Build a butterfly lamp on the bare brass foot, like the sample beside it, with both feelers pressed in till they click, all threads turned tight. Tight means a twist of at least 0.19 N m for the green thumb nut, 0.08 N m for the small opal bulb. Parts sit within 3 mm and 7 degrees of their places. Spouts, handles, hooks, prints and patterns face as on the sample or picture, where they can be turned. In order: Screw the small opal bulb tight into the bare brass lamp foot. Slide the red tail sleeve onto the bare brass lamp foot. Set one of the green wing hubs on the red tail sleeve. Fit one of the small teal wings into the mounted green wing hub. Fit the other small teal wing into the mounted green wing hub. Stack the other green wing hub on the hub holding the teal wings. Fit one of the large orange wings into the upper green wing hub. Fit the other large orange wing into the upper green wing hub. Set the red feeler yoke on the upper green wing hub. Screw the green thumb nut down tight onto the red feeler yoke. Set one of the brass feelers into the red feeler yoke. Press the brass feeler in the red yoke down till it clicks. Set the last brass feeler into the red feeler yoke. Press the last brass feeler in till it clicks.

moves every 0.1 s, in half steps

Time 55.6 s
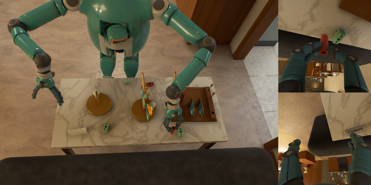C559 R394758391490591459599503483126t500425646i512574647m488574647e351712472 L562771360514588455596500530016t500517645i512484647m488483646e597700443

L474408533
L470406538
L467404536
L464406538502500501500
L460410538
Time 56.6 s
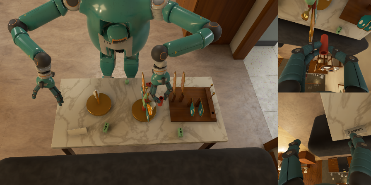C559 R394758391490591459599503483126t500425646i512574647m488574647e351712472 L537724380514589456596500530016t500517645i512484647m488483646e595678443

L413448526502500501500
L405460525
L401474524
L396482524502500501500
L397488527e415484459
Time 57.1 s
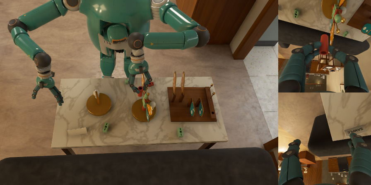C559 R394758391490591459599503483126t500425646i512574647m488574647e351712472 L511716387514589457596500530016t500517645i512484647m488483646e577674431

L399492530502500501500e413484464
L398496532e412474473
L397504533e409470480
L399504534e408478484
L399508534502500501500e407492486
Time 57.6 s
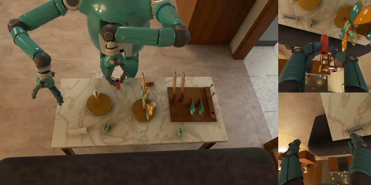C559 R393758391490591459599503483126t500425646i512574647m488574647e351711472 L484716396514590458595499530016t500517645i512484647m488483646e553667424

L401514535504500501500e406498489
L402518533e406484500
L406532528e408490505
L412544522e415512504
L437556514501502503500e438528500
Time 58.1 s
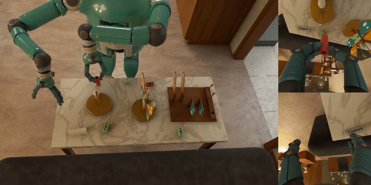C559 R393758391490591459599503483126t500425646i512574647m488574647e351712472 L461723403514590459595499530016t500517645i512484647m488483646e528667424

L462560505
L485544501
L496526500
L500512500
hold
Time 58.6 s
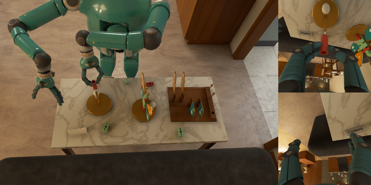C559 R394758391490591459599503483126t500425646i512574647m488574647e351712472 L456733404513590459596500529016t500517645i512484647m488483646e523672423

hold
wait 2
L502510501499498502500
L504520500499498504500
L504526500
L500526500
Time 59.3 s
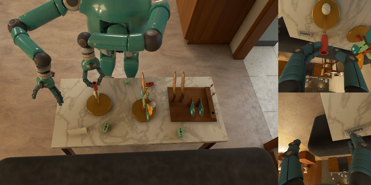C559 R394758391490591459599503483126t500425646i512574647m488574647e351712472 L457736404511590459595502530016t500517645i512484647m488483646e524675423

L498530499i500507497
L500534500
L502540501
L500546500
L500556500
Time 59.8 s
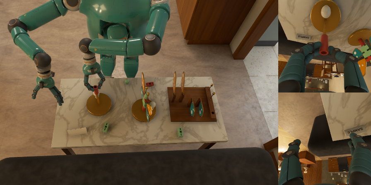C559 R394758391490591459599503483126t500425646i512574647m488574647e351712472 L457745404511590459595502530016t500517645i512484646m488484646e523681422

L500564500
L500570500e492534499
L500570500
L500568500
L499568502
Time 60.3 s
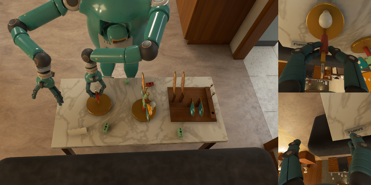C559 R393758391490591459599503483126t500425646i512574647m488574647e351712472 L457765404511590459595502530016t500517645i512484646m488484646e521691422

L500564500
L500554500
L500540500
L500524500
L500512500
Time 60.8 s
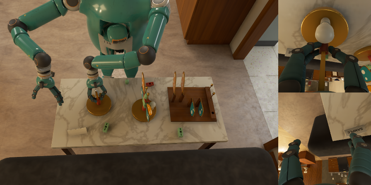C559 R394758391490591459599503483126t500425646i512574647m488574647e351712472 L456778404511590459595502530016t500517645i512484646m488484646e520699422

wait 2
Lt500495499i500505499m500504499
L500500500t500498500i500502500m500501500
Lt500501500i500499500m500499500
L502500501t500502500i500498500m500498500
Lt500503500i500497500m500497500
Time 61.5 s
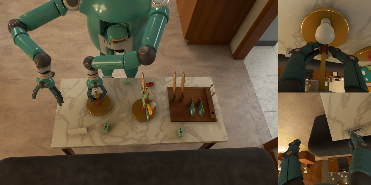C559 R394758391490591459599503483126t500425646i512574647m488574647e351712472 L456778404511590459595502530018t500518645i512483647m488482646e520699422

L499494502t500504500i500496500m500496500
L495470513t500506500i500493500m500494500
L494444526t500499500i500501500m500501500e498460499
L499422540506502502500t500498500i500502500
R505500498t500504500i500496500m500496500 L509410550512506502500
